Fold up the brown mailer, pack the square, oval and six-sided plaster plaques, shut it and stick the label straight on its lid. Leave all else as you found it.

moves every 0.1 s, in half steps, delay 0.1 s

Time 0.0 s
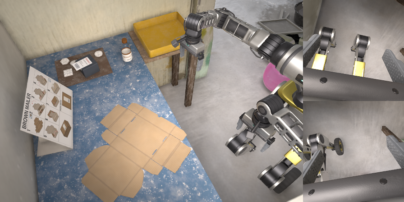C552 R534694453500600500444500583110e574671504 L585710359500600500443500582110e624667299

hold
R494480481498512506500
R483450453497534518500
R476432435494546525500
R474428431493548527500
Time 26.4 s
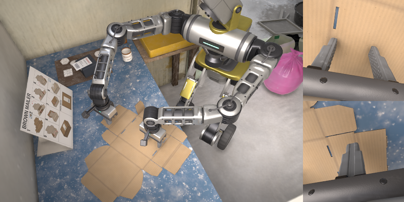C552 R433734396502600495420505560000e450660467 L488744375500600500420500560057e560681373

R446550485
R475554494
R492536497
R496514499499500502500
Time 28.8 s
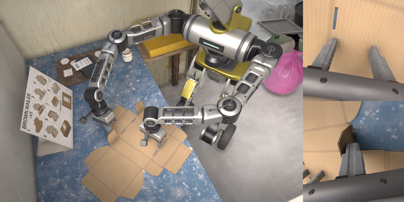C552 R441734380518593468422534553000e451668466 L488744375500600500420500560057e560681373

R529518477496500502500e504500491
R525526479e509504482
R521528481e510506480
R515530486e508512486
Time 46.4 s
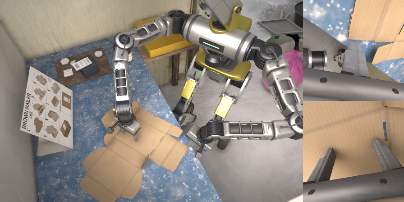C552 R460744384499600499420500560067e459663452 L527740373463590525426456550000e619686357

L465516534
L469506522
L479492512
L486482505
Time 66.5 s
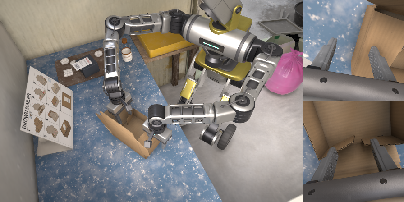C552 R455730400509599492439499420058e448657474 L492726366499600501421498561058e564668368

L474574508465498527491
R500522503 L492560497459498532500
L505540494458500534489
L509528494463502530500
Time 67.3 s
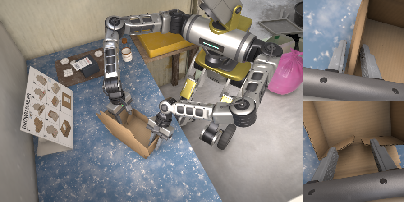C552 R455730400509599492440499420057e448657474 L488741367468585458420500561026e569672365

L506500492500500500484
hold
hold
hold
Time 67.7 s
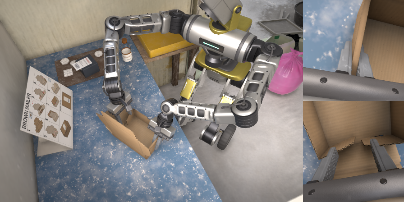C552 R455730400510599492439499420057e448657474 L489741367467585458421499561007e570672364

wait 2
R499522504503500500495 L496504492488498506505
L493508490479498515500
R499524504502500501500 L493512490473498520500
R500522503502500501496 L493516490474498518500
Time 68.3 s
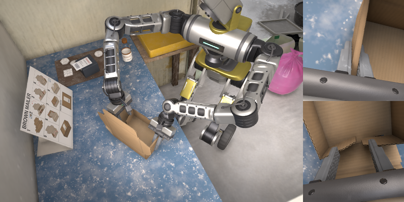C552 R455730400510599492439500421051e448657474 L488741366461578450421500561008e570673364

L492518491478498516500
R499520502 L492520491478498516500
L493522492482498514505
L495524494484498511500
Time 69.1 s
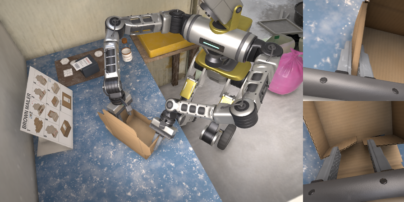C552 R455729401511599493437501423046e448656474 L488740365457569442421502561021e569674365

R482416507504546488500e501462523 L502532491481498496500
R464428518507562483489 L503534492487496501500
R441456533509566482500
R425484541509564482490
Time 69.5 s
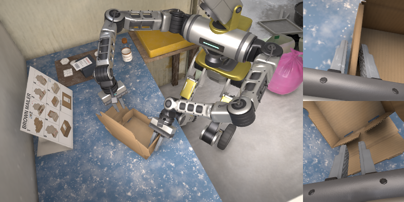C552 R450714404517598492414511450019e448651478 L487740365458568440422506562022e568673366

R415500544507564483500
R418506544509564482492e495506531 L502534494490496503500
R436526530510570480500 L499532494496496509500
R460548510511574481500 L498532496501496516500
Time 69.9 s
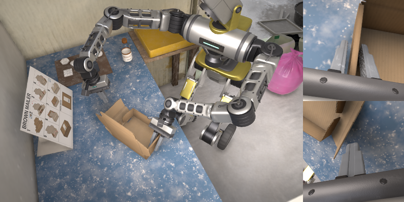C552 R433713414525596487403525498000e446653487 L487740365457568440422505562021e568673366

R494572488511572481500
R523580469509566484500 L502532494494496505479
R546562454507550490500e501510481 L502532494
R555530449508532499515
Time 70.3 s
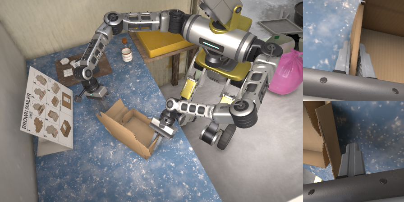C552 R436729409529593479421536551000e445659485 L487739365454568442421499561010e570674365

R544498460513516509500
R531480475516506519535
R528478476521500528500
R533486472527498535514
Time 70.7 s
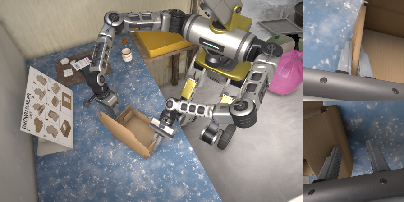C552 R443727403518597486423522559049e447654480 L487739365455568442420499561008e570674365

R537500467521500528500
R541516465510500517500
R529550467493500517500e503522482
R519576471473500523491e490532507
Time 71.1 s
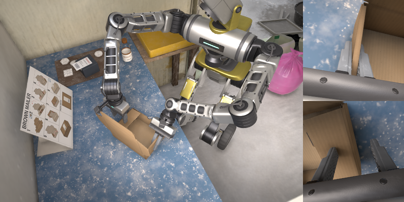C552 R451727397498600498421500561057e453648467 L487739365455568442420500560007e569674365

R505572486461500529500e479532535
R496558499456500532490e478530543
R492534504459500529500e478534551
R491520506465498524487e481540546
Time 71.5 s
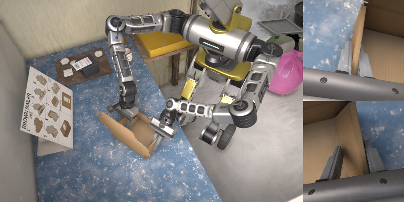C552 R452739395476592469421500561038e449654472 L487739365455568442420500561007e570674365

R489512504479500515500e490524527
R491506506494500505490e495506516
R484504508e495506516
R487504508501500498491e495510516
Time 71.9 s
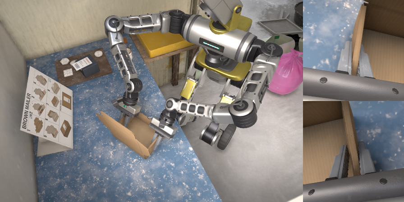C552 R451741396468584457420500560017e447659478 L487739365455568442421500561007e570674365

R487504508503502500492
R492506504502500501495
R492506501502500501495
hold
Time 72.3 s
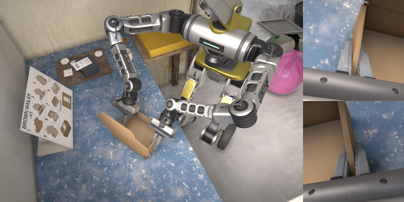C552 R450741397468585458421500561007e446661480 L487739365455568442421499561007e569674365

hold
R492510497490500507500
R492514491479500515505
R493518490473498520500
R493524492476498519500
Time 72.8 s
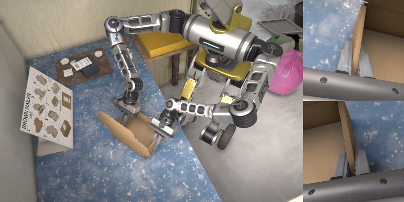C552 R449740396461578450421500561008e446664482 L487739365455568442421499561007e569674365

R495526494479498515500
R496528495484498511505
R498530496488498509500
hold
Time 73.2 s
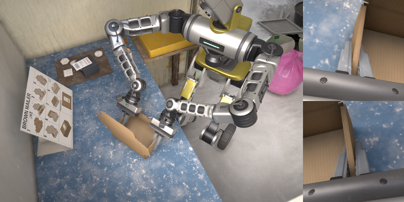C552 R448740395455568443421500561008e445668483 L487739365455568442421499561007e569674365

hold
R496532499498498513513
R493534500503496520500
R493536502503498517500
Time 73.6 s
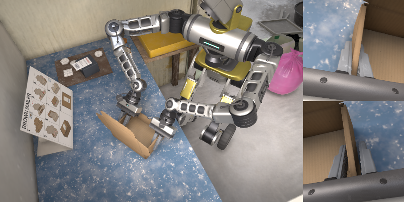C552 R448740395453568443421496561021e446668482 L487739365455568442421499561007e569674365

Re503518485
hold
R494534501498502503511 L501530496
R497520500501504488500 L500518497496500502500
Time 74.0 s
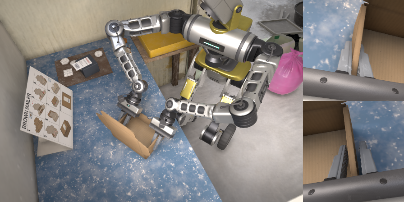C552 R448739395451567444420492560021e446667481 L487739365455568442421499561007e569674365

R498500496504506478500 L497506498500500500500
R496468495501506486500 L497504498
R496442495 L501502498
R498436499499500502500e501464513 L526502505497498500500
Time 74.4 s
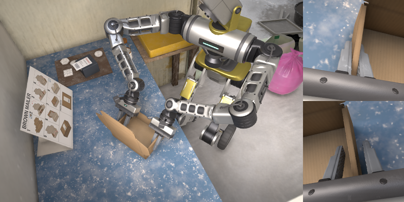C552 R448737395459575448421500562032e445664483 L487739365455568442421499561008e570674365

R495434504500502500509e500460520 L549504511499496502500
R480424530503510492500e501458543 L537504507
R465418558509520484511 L514504501500498497524
R450436582511524481500 L500504497506500492500
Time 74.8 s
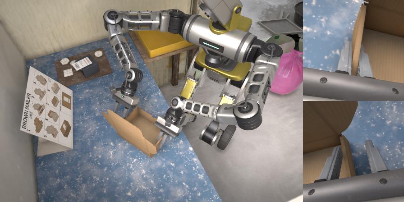C552 R446722397459576450423502564041e446655489 L494739367456568442420499560007e573673363

R442462599511524478508 L496496495514502488500
R435484609511524478500 L496456495510500493500
R434494610511522481509 L500412497508492499500
R435498611511522481500 L503404500519468504500
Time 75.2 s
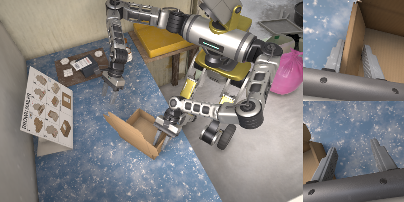C552 R434712418464586463437507577058e447654509 L493736366460574447420500560032e574669362

R435502611511524481509 L508416499532444507503
R435502609511524481500 L514426495540432507500
R437500610510522483508 L520426490541432508500
R437498610510522483500 L522426487541432508500
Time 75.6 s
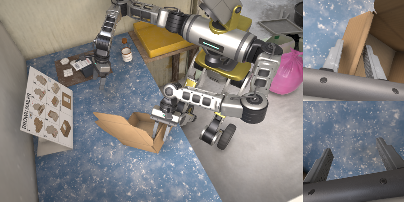C552 R420711442472593476452508587076e451660526 L495716366475584452404487526036e574661362

R437498610511522481508 L522426487541430508500
R438500608511522481500 L519430487541430508500
R438500608511524481509 L515436483541432508503
R438498608513524482500 L501454476541432508500
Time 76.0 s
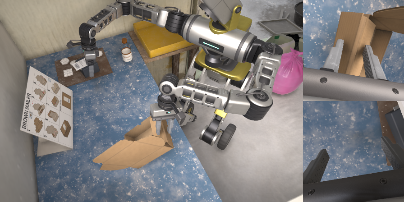C552 R404711470484598488471507595101e455665534 L500698363491597476409482462036e575656362

R436498607512522484509 L483476465540432507500
R437498605510522483500 L466498455540434507500
R442496599510520483500 L458510452537438507500
R464498563507514490500e487480473 L472512467524458505500
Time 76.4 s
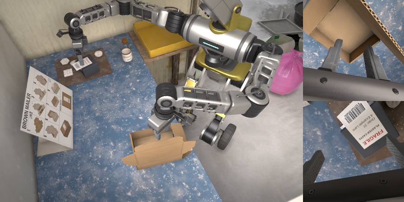C552 R392710491496600496486503599110e454664532 L497693356492600500436495423038e570656365

R486500522504506498500 L489506487
hold
L500502497
hold
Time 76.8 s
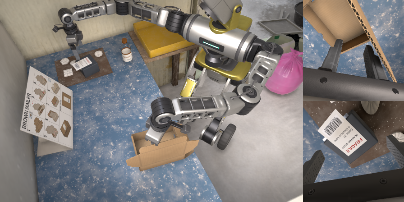C552 R388710499500600499492501600110e453661529 L493694352489599509452503413038e566657367

R502500494502496501493 L502500501500502500504
R527502460502466501500 L505500514496520502500
R557502420500432500492 L510500527494542505506
R572502402500418500500 L515500533492552507500
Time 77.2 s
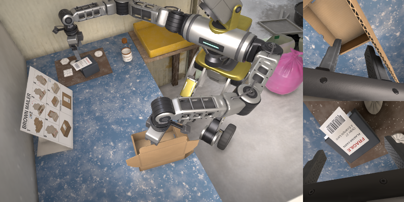C552 R390710495500600500481500598103e453662530 L494694353489599508446501416042e567657367

R574504400500416500493 L517502535492554507503
R572504399498414499500 L518506533492554507500
R573504397500414497492e490478470 L519506529492554507500
R573502397500414500500 L522508524492552507500
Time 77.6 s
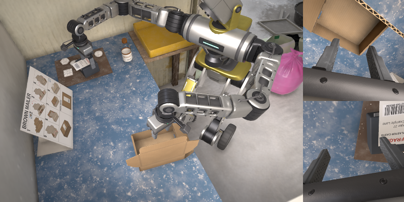C552 R408711471500600500421500561080e451660526 L498695361487599507415492448049e575660362

R572500399500416500493 L526512522494552505505
R572504399498416499500 L530514520492554504500
R572506399498416499493 L530516517491554506503
R572506399498418499500e486474428 L531516515492552507500
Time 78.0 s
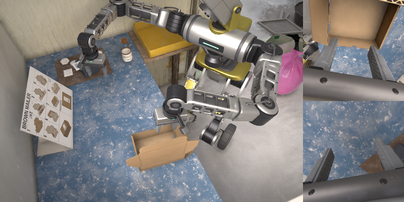C552 R422711451500600500400500509073e449656518 L503697365485599506403486482054e580662359

R572508399500420500493e489476417 L532518514494552505503
R571508401500422500500e494478411 L532518514494552505500
R572510402498422499493e499484407 L529518514494550505500
R571510401498424499500e504490404 L520512510495534504500
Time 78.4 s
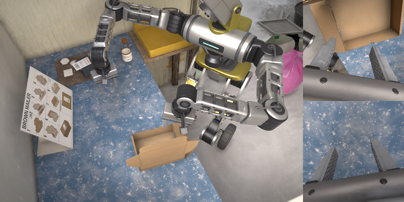C552 R438713429500600500414500449059e446651500 L510701369483598507404482523060e588665356

R572510399498424499494e510496398
R571512401500424500500e518502399
R571512401500424500493e526506397
R572510399498422499500e534510401
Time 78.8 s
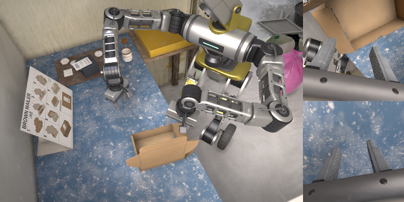C552 R454715407500600501457501410046e449650477 L512702370482598507409481537060e591667356

R571512401497424500495e541516401
R562532412499432502500e544524410
R552550426500444500500e542534426
R529540457498466499500e526528455
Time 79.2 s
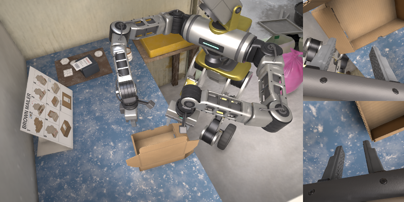C552 R469719385500600500512500401034e457653455 L512702370482598507409481537060e591667356

R509516484
hold
hold
hold
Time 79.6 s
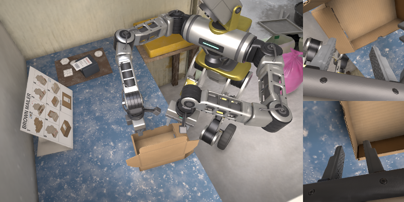C552 R473725380500600500526500404034e461657450 L512702370482598507409481537060e591667356

hold
R499498502
L502500501
hold
R499500502
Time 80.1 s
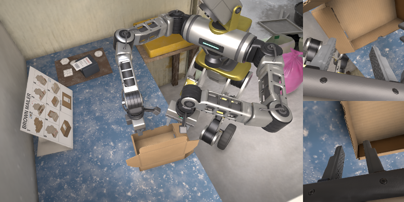C552 R473724380500600500526500403034e461657450 L512702370482598507409481537060e591667356

hold
hold
R501530498
R502558497500500500496
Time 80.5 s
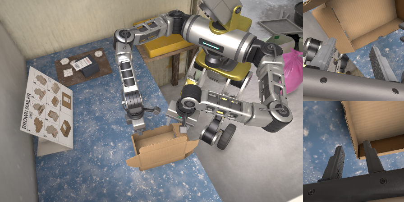C552 R473725380500600499526499403034e460657450 L513702370482598507409481537060e591667356

R502562497 L500500500
R500552497500500500494
R501550498e506518492
R500546500e505518494
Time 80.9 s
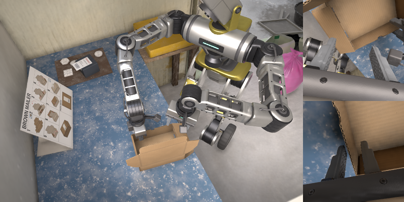C552 R473738379501600500526500403026e461664448 L513702370482598507409481537060e591667356

R500528500
R500510500500500500474
hold
hold
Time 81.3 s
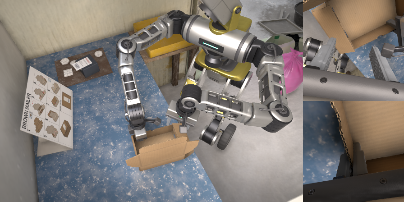C552 R473743379501600500526500403002e462666447 L513702370482598507409481537060e591667356

R500500500
R499500502
R499500512500508500500
R499500524500516500500
R499500534502524501500
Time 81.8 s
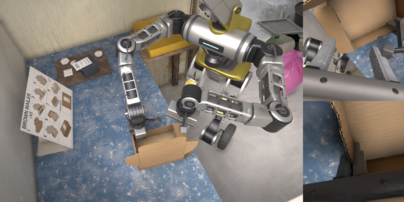C552 R473743381501600500522499402002e461666448 L513702370482598507409481537060e591667356

R500500540502528501500
R501500543502530501500
R502500544502532501500
R504500545500536500500e481486533
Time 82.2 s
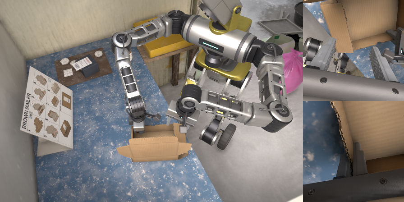C552 R474743391500600500498500400002e455664457 L513702370482598507409481537060e591667356

R503500547502538501500e482482534
R505500544502536501500e486484529
R506500542502536501500 L498506499502502504500
R508500540502536501500 L489526492511510518500
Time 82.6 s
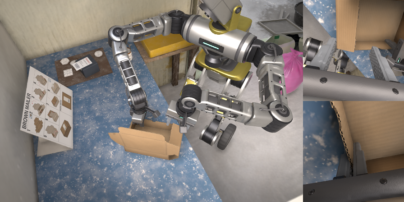C552 R475743401500600499470499405002e452660464 L512702370481598508410479537060e592667356

R508500536500534500500 L480548483521518535500
R507500530501532498500 L478560479525522543500
R507500528503528500500 L478558479524522545500
R506500522502524501500 L478556479524522545500
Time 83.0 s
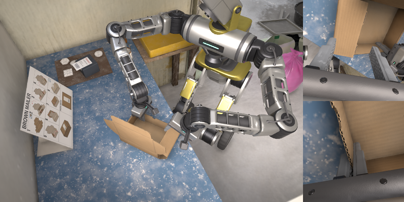C552 R476743407500600499450499414002e450660468 L508712367459588526424452543060e600678355

R504502518502520501500 L480552480524520542500
R503514510503512500500 L487532488515512526500
R501524506 L495510496
R500524503 L499500502499500502500
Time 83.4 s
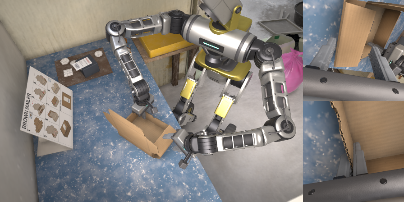C552 R477743410500600499440499420002e449660470 L505721363443571543444429542060e605691358

hold
hold
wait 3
L497500498
hold
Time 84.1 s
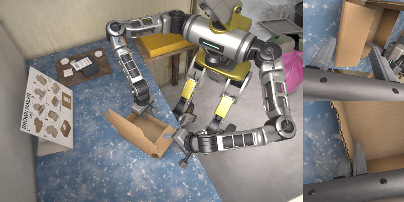C552 R477743410500600499440499420002e449660470 L505721363443571542443429543060e605691358

hold
L498502499
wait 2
L490530503
L481556509
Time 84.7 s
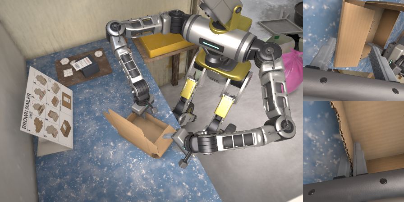C552 R477743410500600499440499420002e449660470 L505721363443571542443429543060e605691358

L474550515
L470528520
L466510522498500496500
L465500524494500491497e461484499
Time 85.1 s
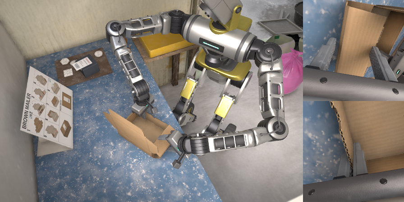C552 R477743410500600499440499420002e449660470 L499730367444571542443430543060e601695360

L466500522486500482500e451468496
L471506519479500472496
L479512515471500461500
L487514508466500452496
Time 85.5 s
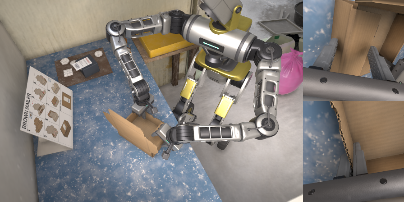C552 R477743410500600499440499420002e449660470 L492731372461587529430451552054e586687360

L494516501464500451500
L498516499465500457500
L500518493457498474500
L499522487449496492500
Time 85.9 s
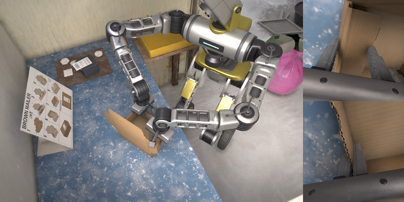C552 R477743410500600499439499420002e449660470 L492734372489599501421491560050e570678365

L502528487448496514500
L504532491453500527488
L508528493460500530500
L508516493467500528484
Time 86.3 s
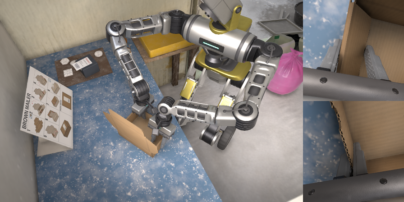C552 R477743410500600499440499420002e449660470 L493740370477592469420501560038e572677364

L508508493481500516500
L506504495495500504490
L506502492
L505502496500500500492
